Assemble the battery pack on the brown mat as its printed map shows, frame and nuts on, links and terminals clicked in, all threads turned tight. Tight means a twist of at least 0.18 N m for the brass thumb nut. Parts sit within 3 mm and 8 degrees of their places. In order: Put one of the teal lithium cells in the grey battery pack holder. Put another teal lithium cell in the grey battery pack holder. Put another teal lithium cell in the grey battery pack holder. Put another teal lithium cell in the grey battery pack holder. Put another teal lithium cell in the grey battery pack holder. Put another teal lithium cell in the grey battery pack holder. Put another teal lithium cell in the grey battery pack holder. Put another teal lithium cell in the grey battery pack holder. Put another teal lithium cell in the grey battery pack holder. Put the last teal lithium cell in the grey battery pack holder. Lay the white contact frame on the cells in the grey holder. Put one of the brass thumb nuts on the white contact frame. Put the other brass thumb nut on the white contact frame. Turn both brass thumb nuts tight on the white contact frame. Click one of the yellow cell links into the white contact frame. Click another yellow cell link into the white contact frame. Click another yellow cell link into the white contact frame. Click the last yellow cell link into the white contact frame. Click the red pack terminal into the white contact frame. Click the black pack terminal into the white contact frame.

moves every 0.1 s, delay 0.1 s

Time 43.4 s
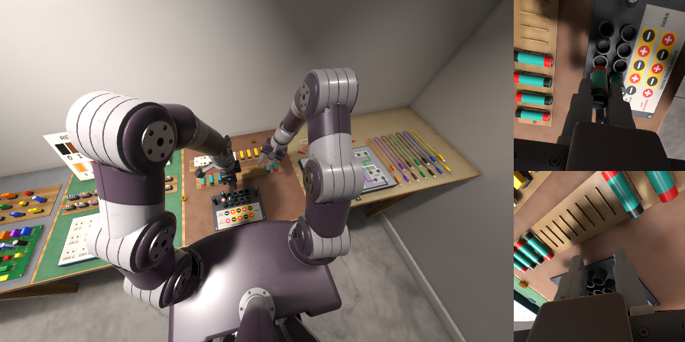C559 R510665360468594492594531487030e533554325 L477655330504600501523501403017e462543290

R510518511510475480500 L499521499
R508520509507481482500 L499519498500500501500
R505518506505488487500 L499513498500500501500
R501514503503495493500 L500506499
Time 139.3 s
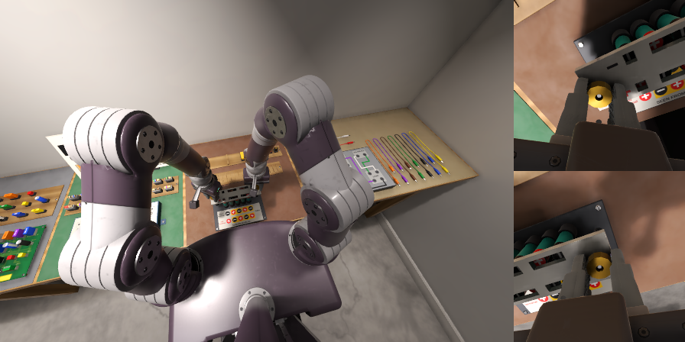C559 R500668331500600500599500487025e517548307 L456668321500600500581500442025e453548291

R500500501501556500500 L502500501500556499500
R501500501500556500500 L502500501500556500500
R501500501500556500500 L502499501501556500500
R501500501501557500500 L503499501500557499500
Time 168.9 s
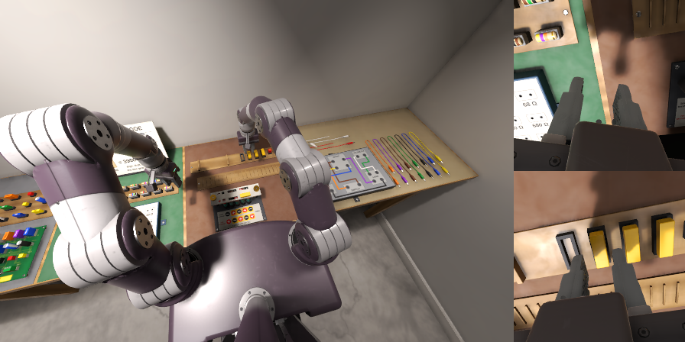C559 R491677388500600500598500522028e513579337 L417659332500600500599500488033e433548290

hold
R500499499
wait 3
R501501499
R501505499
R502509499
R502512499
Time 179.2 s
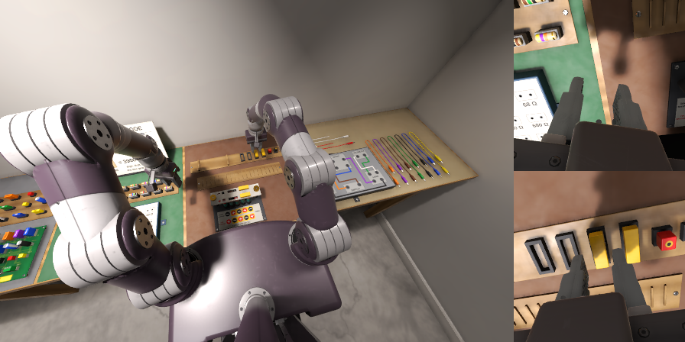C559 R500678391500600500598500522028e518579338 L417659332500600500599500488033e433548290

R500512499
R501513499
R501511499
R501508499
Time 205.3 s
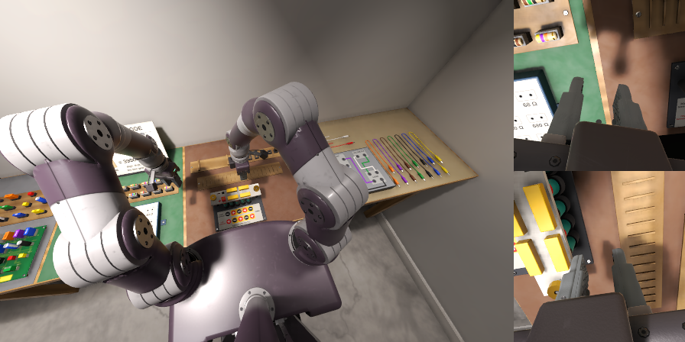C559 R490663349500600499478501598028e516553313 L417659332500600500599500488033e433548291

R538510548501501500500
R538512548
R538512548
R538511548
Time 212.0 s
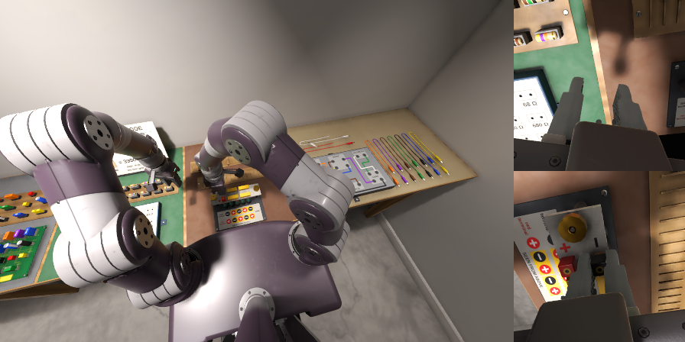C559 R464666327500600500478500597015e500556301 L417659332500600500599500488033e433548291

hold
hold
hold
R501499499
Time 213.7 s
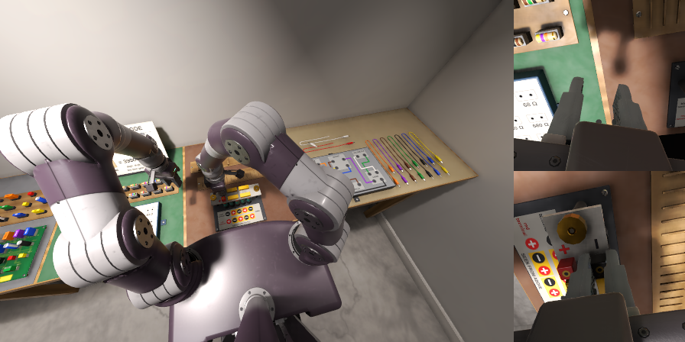C559 R465668326500600500478500597015e500556301 L417659332500600500599500488033e433548291

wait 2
R501502499
R502503499
R502505499
R502508499
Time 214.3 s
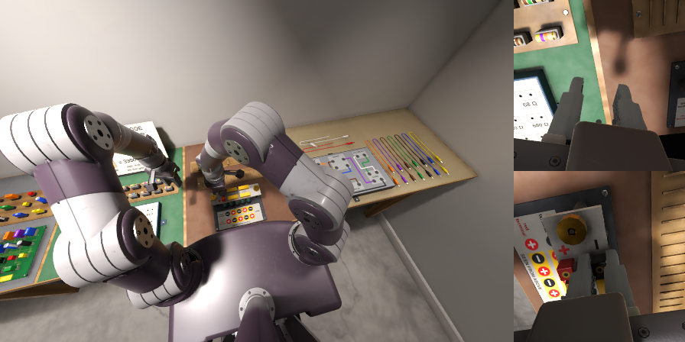C559 R464668327500600500478500597015e500556302 L417659332500600500599500488033e433548291

R502509499500500500500
R502511499
hold
hold
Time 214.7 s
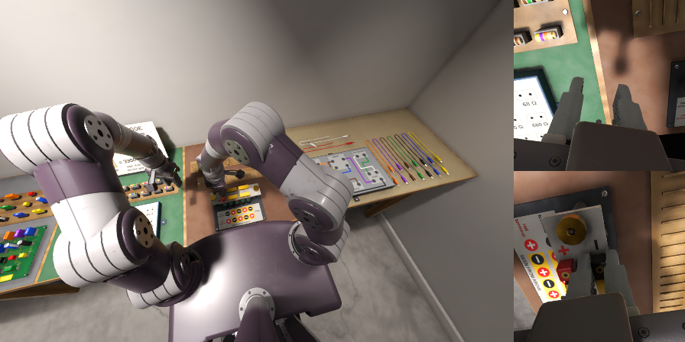C559 R464668327499600500478499597015e499557302 L417659332500600500599500488033e433548292

hold
R502504499
R502499499500500500500
R502498499
R502497499
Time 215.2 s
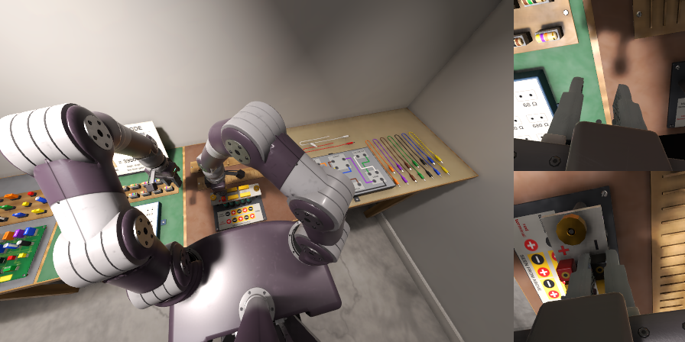C559 R465668326499600500478500597015e500556301 L417659332500600500599500488033e433548291

hold
hold
R502498499500500500513
R502499499
hold
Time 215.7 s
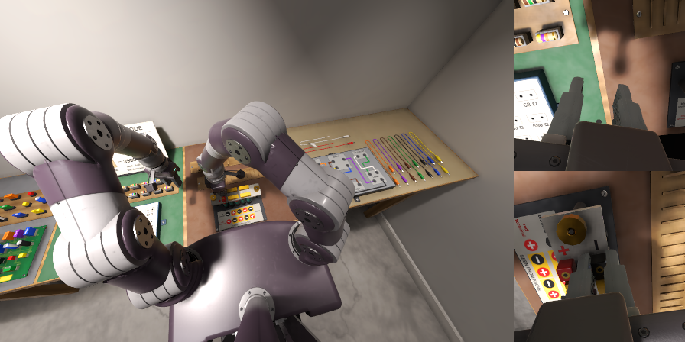C559 R465668326499600500478500597028e500556301 L417659332500600500599500488033e433548290

hold
R500498500
R500494500
R501484499
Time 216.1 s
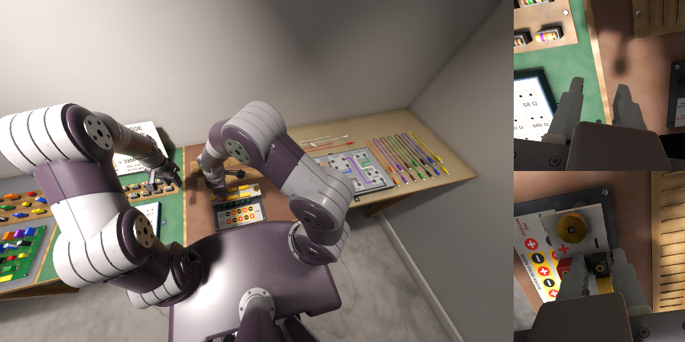C559 R465667327499600500478500597028e501556301 L417659332500600500599500488033e433548291

R505475500500502500500
R515473504500507500500
R527477509500513500500
R541487515500520500500
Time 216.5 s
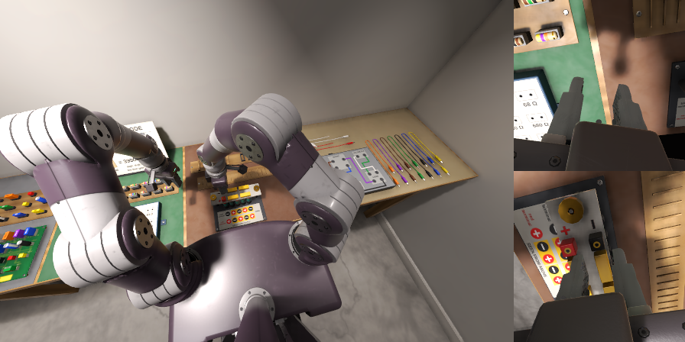C559 R470657329499600501487499599028e508549299 L417659332500600500599500488033e433548291

R552496520500525500500
R557501522500528499500
R559502522500530499500
R560503521500530499500
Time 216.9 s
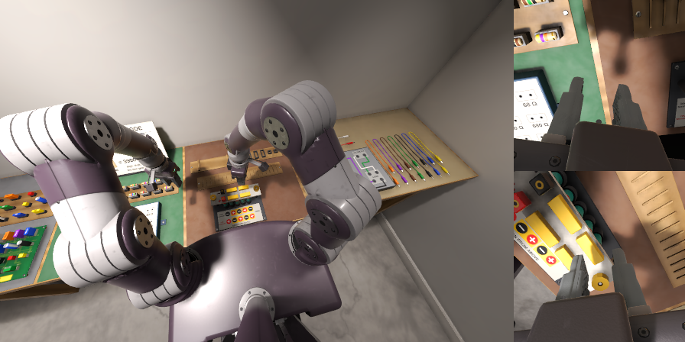C559 R492657337499600500525500597028e519546301 L417659332500600500599500488033e433548291

R559502522500529499500
R560503522500529499500
R559503522500530499500
R557503521500529498500
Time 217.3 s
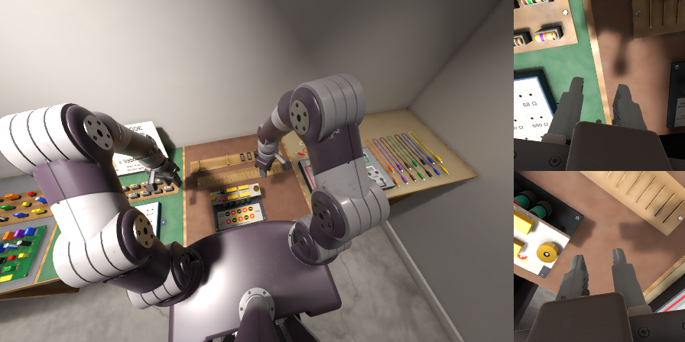C559 R516658347498600500562501578028e530546306 L417659332500600500599500488033e433548291

R553502520500527498500
R541502515500520498500
R528501509500513499500
R514500504501507499500
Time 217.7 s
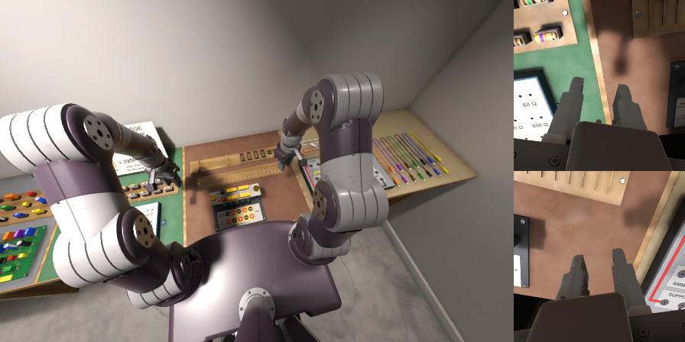C559 R533659353499600499582501557028e537547310 L417659332500600500599500488033e433548290

R505500501
hold
hold
hold
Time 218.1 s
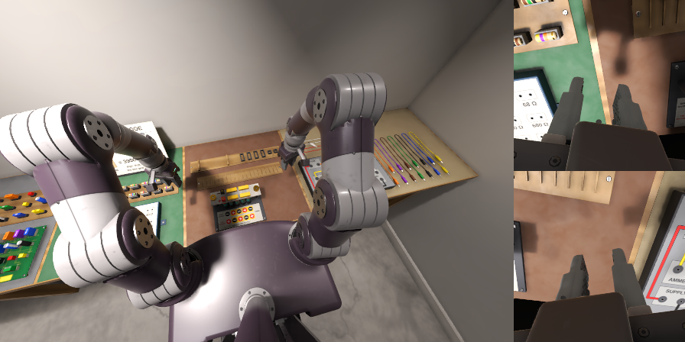C559 R534659354500600500584500555028e538547310 L417659332500600500599500488033e433548291

hold
hold
hold
hold
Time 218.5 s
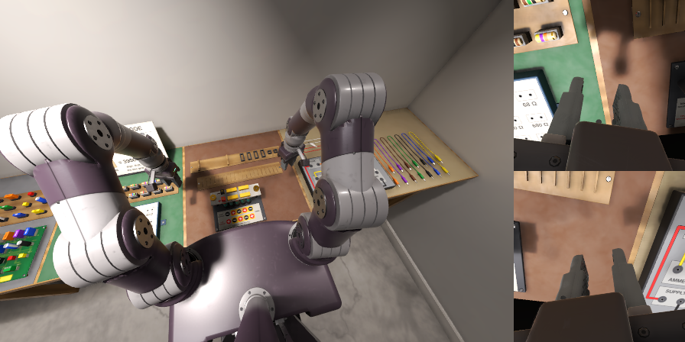C559 R534659354500600500584500555028e538547310 L417659332500600500599500488033e433548291

hold
hold
hold
hold
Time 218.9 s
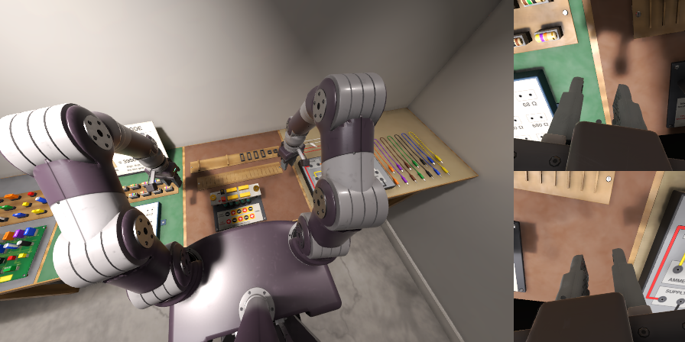C559 R534659354500600500584500555028e538547310 L417659332500600500599500488033e433548291

done
